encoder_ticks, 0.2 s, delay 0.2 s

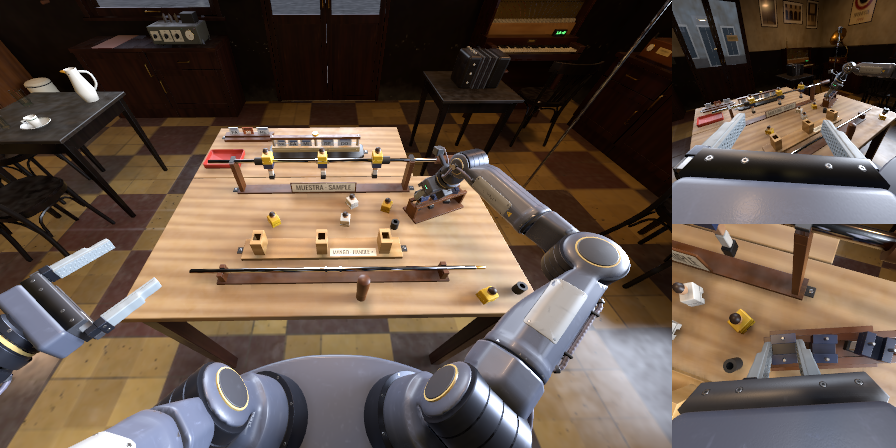R joints 44 63 72 69 105 -63 -4, 667 -303 97, 43 19 -88, 40 -92 0, 33. L joints 35 -27 -39 127 56 89 49, 248 338 332, 85 -52 -12, -53 -84 -14, 110. Torso joints 486. Base. Head 0 50. Camera 49 -1 675, 64 0 -77, 0 -100 0
2547,2766,2863,2832,3243,1329,1998,33,2450,1743,1610,3496,2683,3062,2601,110,486,0,0,2048,2047,2616

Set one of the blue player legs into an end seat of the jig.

2550,2749,2881,2839,3238,1308,2028,23,2451,1742,1611,3496,2683,3062,2603,110,485,0,0,2048,2047,2616
